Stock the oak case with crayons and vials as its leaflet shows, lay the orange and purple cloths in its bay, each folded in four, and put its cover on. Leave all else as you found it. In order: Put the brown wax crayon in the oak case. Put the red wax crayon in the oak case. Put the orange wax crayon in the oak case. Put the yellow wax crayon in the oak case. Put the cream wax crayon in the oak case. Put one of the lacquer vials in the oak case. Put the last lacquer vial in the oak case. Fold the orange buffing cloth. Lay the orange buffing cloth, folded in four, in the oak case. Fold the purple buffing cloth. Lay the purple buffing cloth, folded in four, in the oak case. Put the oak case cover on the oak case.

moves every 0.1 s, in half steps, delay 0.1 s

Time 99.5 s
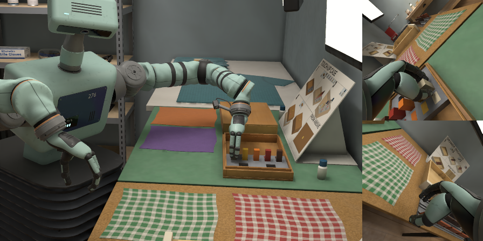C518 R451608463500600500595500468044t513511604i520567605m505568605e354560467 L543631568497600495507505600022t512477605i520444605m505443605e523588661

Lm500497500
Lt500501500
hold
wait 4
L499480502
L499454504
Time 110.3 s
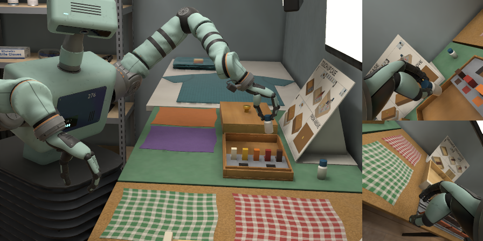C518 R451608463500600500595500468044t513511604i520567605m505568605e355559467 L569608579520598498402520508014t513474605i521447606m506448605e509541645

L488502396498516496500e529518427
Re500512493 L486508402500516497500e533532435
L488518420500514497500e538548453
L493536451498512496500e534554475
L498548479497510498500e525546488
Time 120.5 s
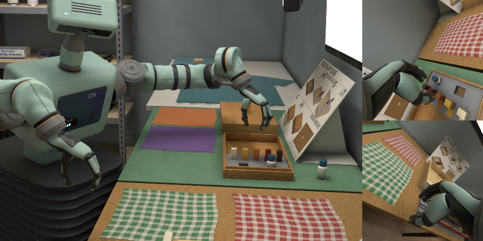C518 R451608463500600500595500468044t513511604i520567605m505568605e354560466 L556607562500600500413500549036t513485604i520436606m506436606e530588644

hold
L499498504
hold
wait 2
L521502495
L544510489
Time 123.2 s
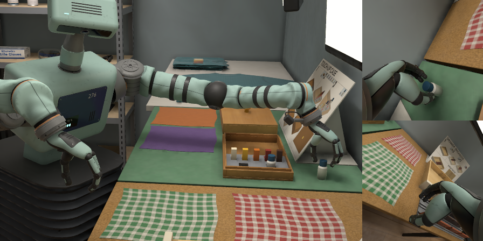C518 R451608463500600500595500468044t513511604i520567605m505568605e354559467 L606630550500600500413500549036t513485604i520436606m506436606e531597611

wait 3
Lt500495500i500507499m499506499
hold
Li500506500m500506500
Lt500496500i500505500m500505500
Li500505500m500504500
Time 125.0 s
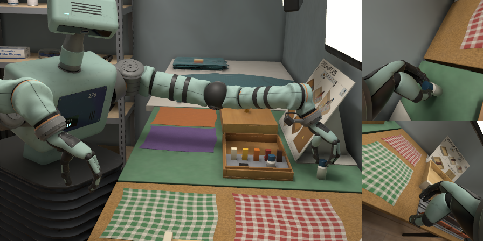C518 R451608463500600500595500468044t513511604i520567605m505568605e354559467 L606630550500600500413500549015t512477605i520449606m505450605e531597611

L497456500i499505498
L490428503498498496500t501493498
L477408506496498492500t501492498
L451420507496498492500m500503499
L416456512496496492500t502491498i499506498
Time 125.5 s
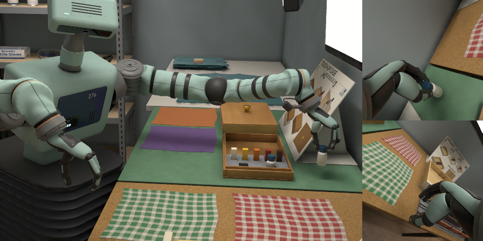C518 R451608462500600500595500468044t513511604i520567605m505568605e354559467 L604617550503600499412503548015t512477604i520450606m505450605e532593613

L394486516496496492500t502490498m500504499
L386498516496498492500e496516575
L388500514496498495500
L386500516496496495500
L385498514496496495500
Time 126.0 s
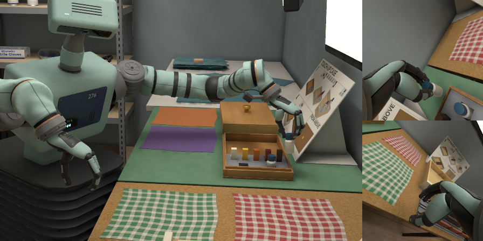C518 R451608463500600500595500468044t513511604i520567605m505568605e354559467 L578611553512599495412514545014t513477604i520450605m506450605e532597634

L385500514496498495500
L399508512496498495500
L420522510498498496500
L448534508498498496500
L473544503498498496500
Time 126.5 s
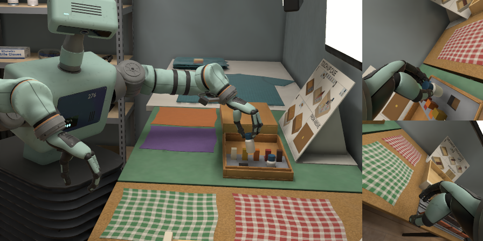C518 R451608463500600500595500468044t513511604i520567605m505568605e354559467 L550614557520598491412522541014t513477604i520450605m506450605e530596642

L489536502
hold
hold
hold
L503502502500500507500
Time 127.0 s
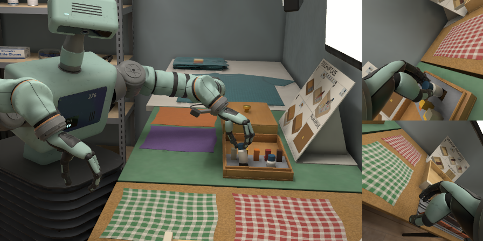C518 R451608463500600500595500468044t513511604i520567605m505568605e355559467 L547621557522597490412524540014t513477604i520450605m506450605e529600643

L506508502499500512500
L503508502
L500506503
L498504503
L495500504
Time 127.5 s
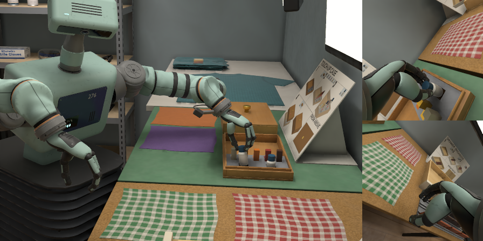C518 R451608463500600500595500468044t513511604i520567605m505568605e355559467 L548623557517598490411519540014t513477604i520450605m506450605e529601644

L493498503
L496498502499500502500
L500500500503500510500
L507502497507500517500
L511502495509500519500
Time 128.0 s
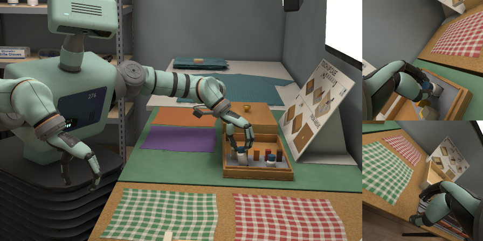C518 R451608463500600500595500468044t513511604i520567605m505568605e354559467 L547624557514599491410516540014t513477604i520450605m506450605e529601644

L510502497509500519500
L508502499507500515500
L506504499505500511500
L503506500
L502506501
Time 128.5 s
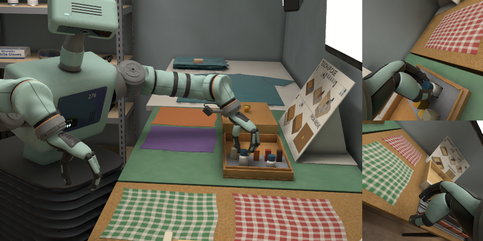C518 R451608463500600500595500468044t513511604i520567605m505568605e355559467 L550626556498600498409499541014t513477604i520450605m506450605e530599640

L500506503
L499506502
L497508500499500502500
L499506502
L499502502
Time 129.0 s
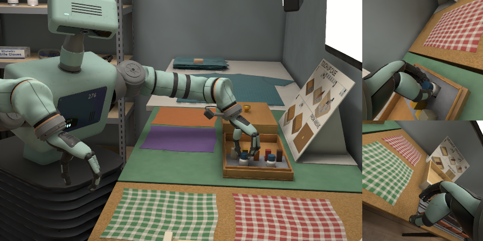C518 R451608463500600500595500468044t513511604i520567605m505568605e354559467 L550629556498600498409499541014t513477604i520450605m506450605e530601640

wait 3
Lt501495499i499504499m500501499
Lt500499500i500500501m500500501
Lt500501500i500499500m500499500
Lt500501500i500498500m500498500
Lt500502499i500498499m500497499
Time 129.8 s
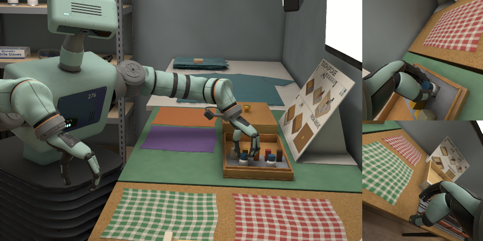C518 R451608463500600500595500468044t513511604i520567605m505568605e354559467 L550629556498600498409499541017t513479605i520449606m506450606e530601640

Lt500503500i500497500m500497500
Lt500508500i500490500m500489500
Lt500512500i500485500m500485500
Lt500508500
Lt500504500
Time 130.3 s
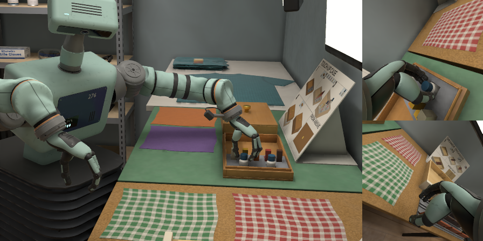C518 R451608463500600500595500468044t513511604i520567605m505568605e355559467 L550629556498600498409499541039t512488605i520436606m506437605e530601640

hold
hold
hold
L499496502t500499500
L499480502
L499454502
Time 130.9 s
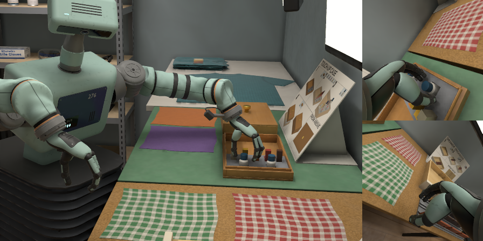C518 R451608463500600500595500468044t513511604i520567605m505568605e355559467 L550628556498600498409499541044t512489605i520432605m506432605e530600640

L499440502
L499438502
L499454502
L497478500
L499492502
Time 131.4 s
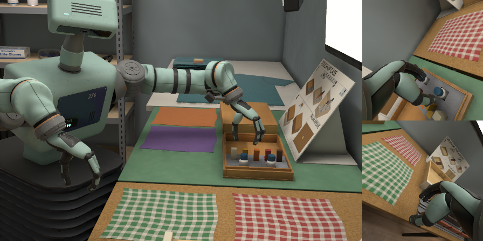C518 R451608463500600500595500468044t513511604i520567605m505568605e354559467 L550616556498600498409499541044t512489605i520432605m506432605e531593639

hold
hold
B499502503
B496508511
B492517523
B487525536
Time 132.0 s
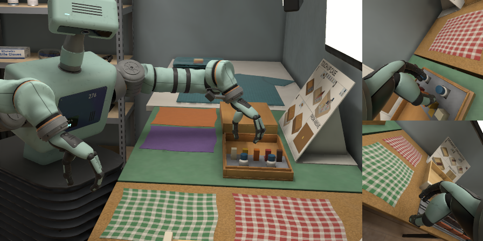C518 R453609464500600501595500469044t513511604i520567605m505568605e357559468 L551616559498600498408499540044t512489605i520432605m506432605e531593643

B482533547
B478540556
B475545564
B473549571
B471551574
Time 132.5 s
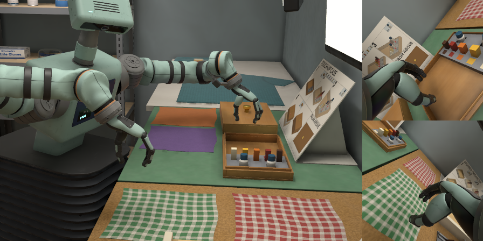C518 R478608499500600500599500487044t513511604i520567605m505568605e383558484 L557616611498600498402499522044t512489605i520432605m506432605e521593689

B470552576
B470552576
B471550573
B474547567
B477543561
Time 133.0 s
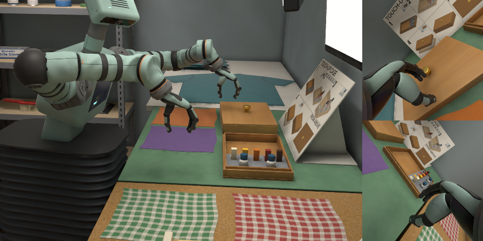C518 R504608565500600500598500518044t513511604i520567605m505568605e420558524 L544616695499600497400499491044t512489605i520432605m506432605e484593762

B480536552
B484529542
B489522530
B493513518
hold
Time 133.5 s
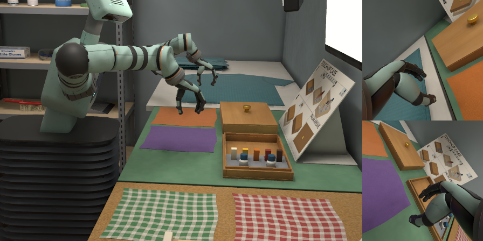C518 R509608600500600500594500534044t513511604i520567605m505568605e431559543 L529616735500600496403499475044t512489605i520432605m506432605e463593787

hold
L499496494
hold
hold
hold
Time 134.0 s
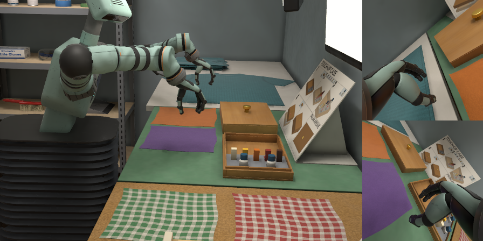C518 R510608602500600500594500535044t513511604i520567605m505568605e432559544 L527616737499600497403499474044t512489605i520432605m506432605e460593789

hold
hold
hold
Le499484502
Le497468505
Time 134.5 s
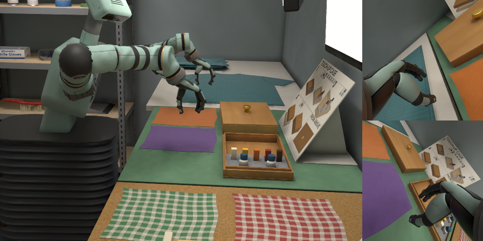C518 R510608602500600500594500535044t513511604i520567605m505568605e432559544 L527616737499600497403499474044t512489605i520432605m506432605e461593789

hold
hold
hold
R498498510500496500500 L490498493500510500500
R503500527500492500500 L479498485500520500500
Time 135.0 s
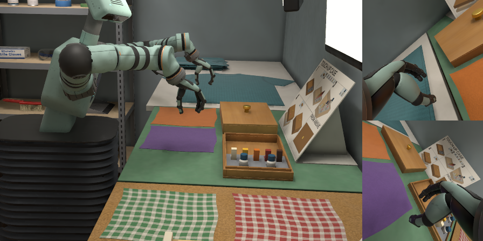C518 R510608602500600500594500535044t513511604i520567605m505568605e434565542 L527616737499600497403499475044t512489605i520432605m506432605e459589790

R509504543500486500500 L472498478500526500500
R510504559500482500500 L464498475500532500500
R512502567500480500500 L461500475500536500500
R514502571500480497500 L461498475498536499500
R515504569501480498500 L462498474498536499500
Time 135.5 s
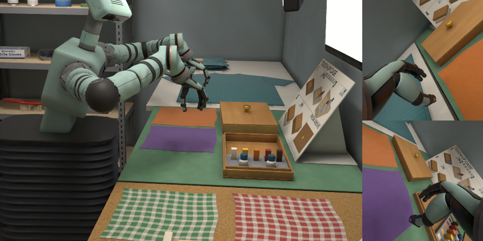C518 R513610614499600500588500547044t513511604i520567605m505568605e451583544 L520616731499600498400499500044t512489605i520432605m506432605e456590793

R515504569500480500500 L464500472500536500500
R515506569500480500500 L464500472500536500500
R516504568501480498500 L464500472500536500500
R513504568501480498500 L461498472500536500500
R513504568501478498500 L461498472500536500500
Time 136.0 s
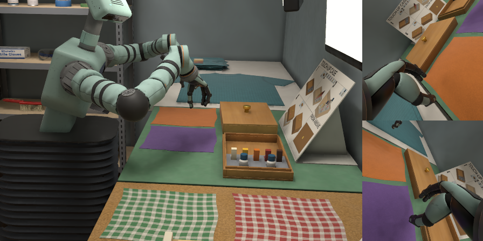C518 R518612635500600500576500565044t513511604i520567605m505568605e472593559 L509617723499600498407500537044t512489605i520432605m506432605e452592795

R516504568501478498500e549532559 L462498471500536500500
R516504568503480500500 L464500472499536502500
R516504568503480500500 L464500472499536502500
R513504568501480498500 L464498472500536500500
R513504568501480498500 L462498471498536499500
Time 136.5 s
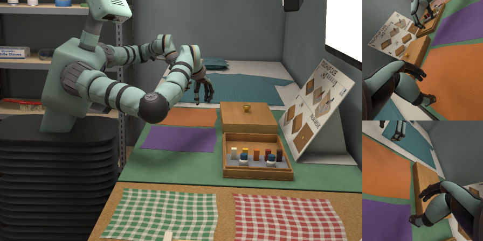C518 R523614654499600500562500579044t513511604i520567605m505568605e484599575 L499617715499600499425500567044t512489605i520432605m506432605e452595795

R514504566501480498500 L462500471500536500500
R514504566501480498500 L464500472500536500500
R514504566501480498500 L464500472500536500500
R516504568501480498500 L465502473500536500500
R516504568501480498500e517514573 L468504475500536500500
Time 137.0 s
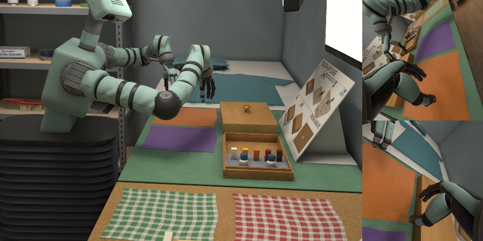C518 R527616671499600500547500588044t513511604i520567605m505568605e490600589 L490618708500600499449500586044t512489605i520432605m506432605e454598793

R514506566501480498500 L471510479500536500500
R516508565501480498500 L475514483500536500500
R513516558501478498500 L480520483500536500500
R512528550503478500500 L485524487500536500500
R509540533503480500500 L488528489500534500500
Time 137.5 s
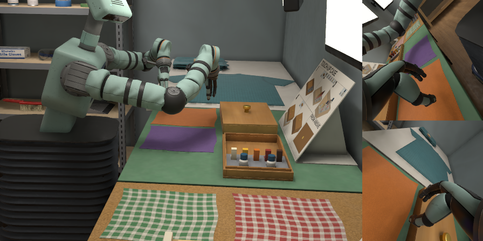C518 R532620691499600500525500597044t513511604i520567605m505568605e494603611 L483623703500600500485500599044t512489605i520432605m506432605e458605789

R505546518501480498500 L490532493500534500500e503542482
R501540508501484498500 L493528495500528500500
R499528502501490498500 L497520498500520500500
R497514498 L498510499500510500500
hold
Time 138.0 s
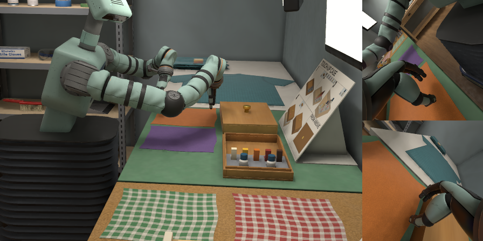C518 R533630696500600500511500599044t513511604i520567605m505568605e493607615 L481630701500600499510501599044t512489605i520432605m506432605e458612786

R500496497
hold
hold
Le503482507
Le502460514
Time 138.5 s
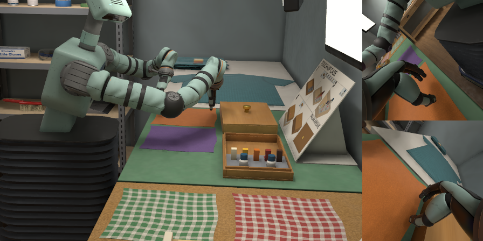C518 R534631696500600500511500599044t513511604i520567605m505568605e493608615 L481631702500600499511501599044t512489605i520432605m506432605e458610787

Le501454516
hold
hold
hold
hold
Re505484493
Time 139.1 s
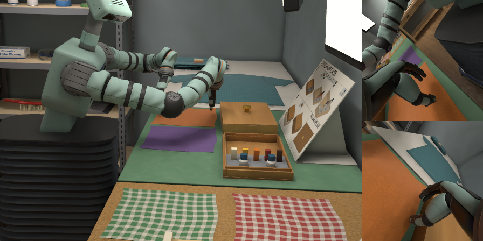C518 R534631696500600500511500599044t513511604i520567605m505568605e493608615 L481631702500600499511501599044t512489605i520432605m506432605e458604789

Re509466484
R497496498e510456482
Re508454486
hold
Re503488500
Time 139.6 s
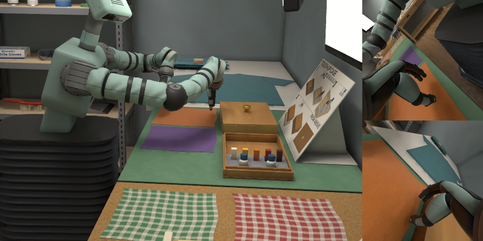C518 R533631696500600500511500599044t513511604i520567605m505568605e495599611 L481631702500600499511501599044t512489605i520432605m506432605e458604789

hold
hold
hold
R498514506 L500514497
R498532513 L501532498
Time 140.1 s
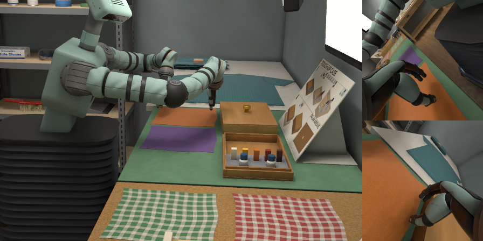C518 R534631696500600501511499599044t513511604i520567605m505568605e495597611 L481631702500600499511501599044t512489605i520432605m506432605e458605789

R500536510 L501538498
R499530504 L498532499
R496522499 L498524499
R496514499 L498514499
R497506498 L497506498
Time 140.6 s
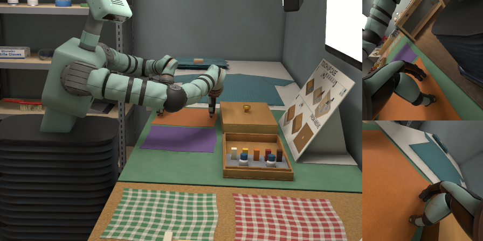C518 R534640698500600500512500599044t513511604i520567605m505568605e494602613 L482640702500600499511501599044t512489605i520432605m506432605e456610789

hold
Lt501500500
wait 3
R500498497
Lt502500500
R498498496
Rm500499501
Rt500499501
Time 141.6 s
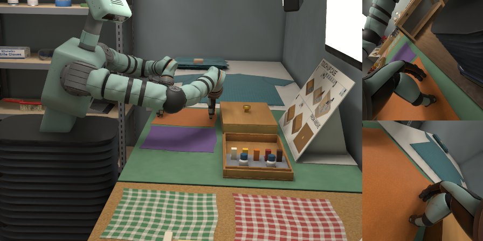C518 R534641698500600501511499599044t513511604i520567605m505568605e494602613 L482641701500600499511501599044t512489604i520432605m506432605e456611788

Li500501500
R498500499
R498502499
R498504496t500500499
Lt502499500
Lt503499500
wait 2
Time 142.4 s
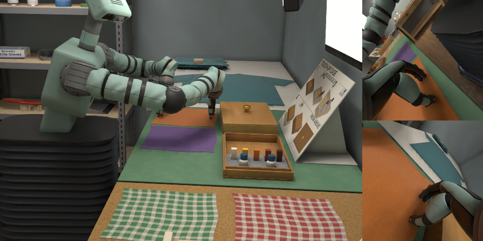C518 R534641698500600501511499599044t513511604i520567605m505568605e494603613 L482641701500600499511501599044t513489604i520433605m506432605e456611788

R498502499t500505500i500495500m500494500 L498500496t501495500i500505500m500505500
R499502502 Lt500495500
R499502502i500495500 L498502496i500505500
Rt500504500i500495500m500495500 L498502496t500495500i500505500m500505500
R500502500t500504500i500496500m500495500 L499502494i500505500
R499502502i500496500m500495500 Li500505500m500505500
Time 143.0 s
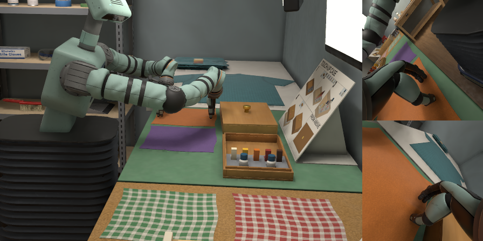C518 R534641698500600501511499599036t513515604i520561605m505564605e494603613 L482641701500600499511501599038t512487604i520436605m506438605e456611788

R499502502t500504500i500496500m500495500 L498502496t500495500i500506500m500505500
Rt500504500i500496500m500495500 L498502496i500506500m500505500
R500502500t500505500i500496500m500495500 L498502496t500495500i500506500m500505500
R500502503i500496500m500495500 Lt500495500i500507500m500505500
Rt500505500i500496500m500495500 L500502497t501495500i500507499m500505500
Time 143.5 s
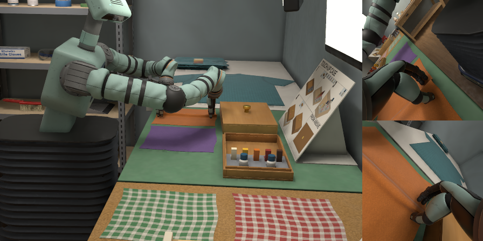C518 R534641699500600501511499599026t513517605i520555605m505557605e494602615 L482641699500600499511501599026t512483605i520442606m506446605e457611787

R498502503t500506500i500496500m500495500 L500502497t501495500i500504499m500505500
R499502504i500496500m500495500 L497502498t501494500i500501499m500505500
Rt500502500i500495500m500495500 L497502498m500505500
R499502502i500495500m500495500 Lt501498499m500505500
Ri500495500m500495500 Lm500505500
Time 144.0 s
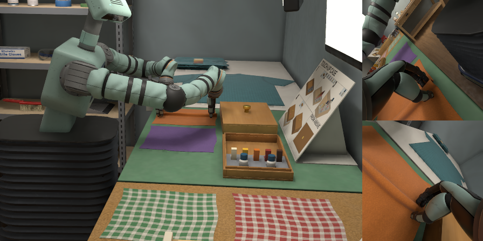C518 R534641700500600500511500599019t513518605i520549605m505551605e494602616 L481641699500600500511501599018t512480605i520446605m506453605e458611787

Ri500495500m500495500 Lm500505500
R498500499i500495500m500495500 L500500497t501498500m500505500
Ri500495499m500494500 Lm500506500
Ri500495499m500494500 Lt501495500i499501500m499502499
Rm500494500 Lt501490498i499504499m499503497
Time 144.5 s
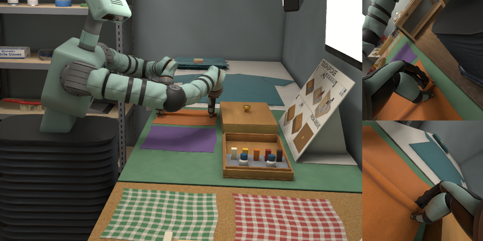C518 R534641700500600500511500599012t513518605i520542605m506544606e494602616 L482641699500600499511501599015t513480605i520445605m506459606e458611787

Rt500509499i499499500m500499499 Lt501486497i499506499m499504497
Rt501514498i499497499m499498498
Rt501517496i498496498m499497497 L497498498
Li500502500m499504499
Lt500493498
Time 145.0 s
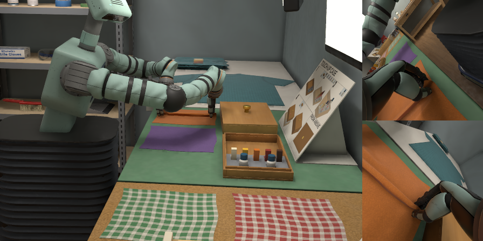C518 R534641700500600500511500599003t513524604i520540605m505538604e494602615 L482641699500600499511501599003t513472603i519451604m505461604e458611787

hold
Li500501500m500504498
R498496499 L498496499t501492498m500505498
R498482499 L498482499i500501500
R498466499 L498466499i500502500
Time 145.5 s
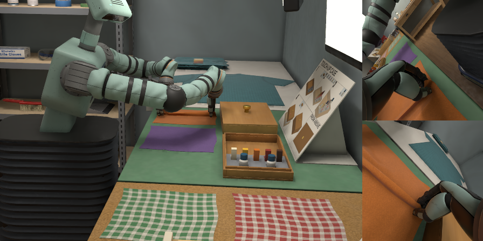C518 R534640700500600500511500599000t513526604i519539604m505538603e494601615 L482639699500600499511501599002t513471604i519452604m506461605e458610787

R497452498 L497452498t500491498
R497444498 L497446498
R500450497 L497454498i500502499
R500464497 L498466499t500490497m498506497
R500480497 L498480499
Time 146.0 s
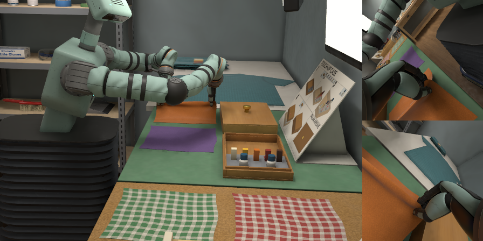C518 R534628700500600500511500599000t513526604i519539604m505538603e495596615 L481629699500600499511501599001t513471604i519454604m506461605e461603787

hold
hold
L498498499
R497494500 L499494502
R499480509 L499480512
R499464522 L500464527
